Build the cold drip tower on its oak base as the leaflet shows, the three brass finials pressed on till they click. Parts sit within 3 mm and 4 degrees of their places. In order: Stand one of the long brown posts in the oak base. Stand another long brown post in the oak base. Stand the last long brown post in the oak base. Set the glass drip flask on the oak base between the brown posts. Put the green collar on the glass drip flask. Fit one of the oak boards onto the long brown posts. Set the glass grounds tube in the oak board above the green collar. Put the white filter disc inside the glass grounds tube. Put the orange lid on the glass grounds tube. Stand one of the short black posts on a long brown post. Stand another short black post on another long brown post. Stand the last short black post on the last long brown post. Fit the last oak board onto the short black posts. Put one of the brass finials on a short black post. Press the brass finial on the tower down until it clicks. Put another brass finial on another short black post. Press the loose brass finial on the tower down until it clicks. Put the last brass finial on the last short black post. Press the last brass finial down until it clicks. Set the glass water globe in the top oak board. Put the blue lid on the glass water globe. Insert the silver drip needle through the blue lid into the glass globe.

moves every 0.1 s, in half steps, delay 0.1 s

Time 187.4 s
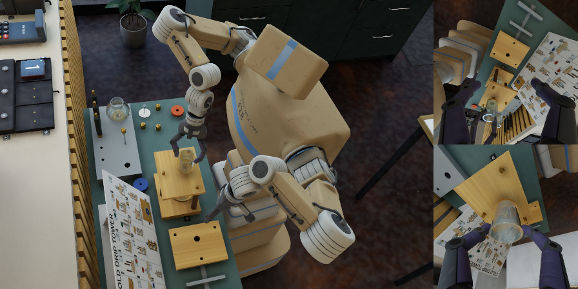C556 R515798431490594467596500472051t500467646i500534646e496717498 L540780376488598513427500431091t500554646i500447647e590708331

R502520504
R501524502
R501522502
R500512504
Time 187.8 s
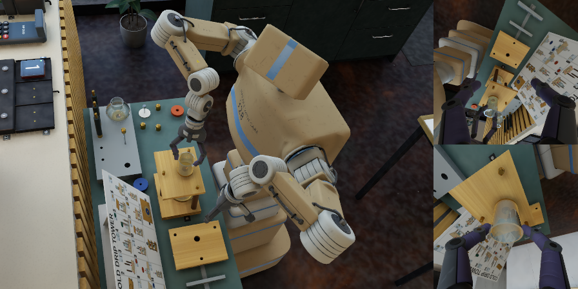C556 R515804431490594467596500472051t500467646i500534646e495721497 L540780376488598513427500431091t500554646i500447647e590708331

R502502504
hold
hold
R502498504
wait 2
R502500504t500517496i500474493
Rt500506499i500491499
Rt500499500i500501500
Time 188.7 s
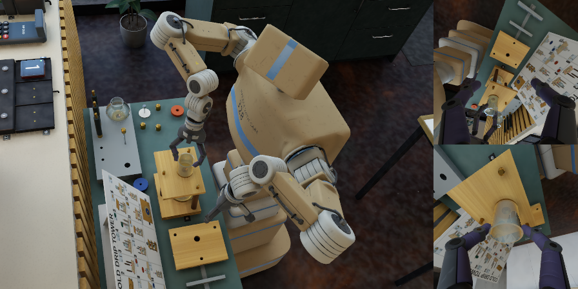C556 R515804431490594467596500472053t500465646i500535647e494721497 L540780376488598513427500431091t500554646i500447647e590708331

Rt500497500i500503500
Rt500495500i500505500
Rt500489500i500510500
Rt500491500
Rt500495500i500505500
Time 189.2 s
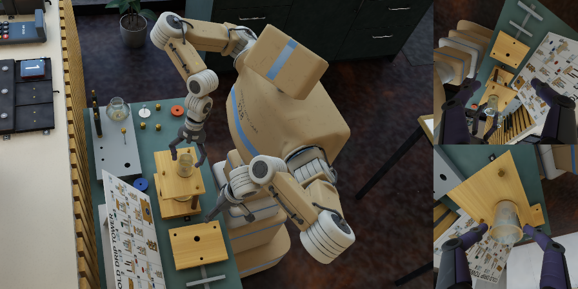C556 R515805431490594467596500472071t500456646i500543647e494721497 L540780376488598513427500431091t500554646i500447647e590708331

hold
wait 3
R501494502
R501480502
R501468502
